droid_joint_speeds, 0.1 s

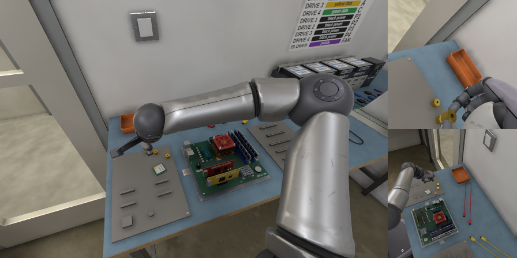R joints 138 43 52 118 82 60 -105, 496 -95 79, 0 0 -100, 100 -3 0, 4, tips 14 26 90, 15 49 91, 6 38 53, -8 37 47. Torso joints 653. Base. Head -30 42. Camera 123 -43 476, 64 -37 -67, -50 -87 0

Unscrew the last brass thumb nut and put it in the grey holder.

[-0.37, -0.16, -0.22, 0.09, -0.61, -0.24, 0.55, 1.00, 0.000, 0.000, 0.000, 0.000, 0.000, 0.000, 0.000, 0.000, 0.000, 0.000, 0.000, 0.000, 0.000, 0.000, 0.000, 0.00, 0.00, 0.00]
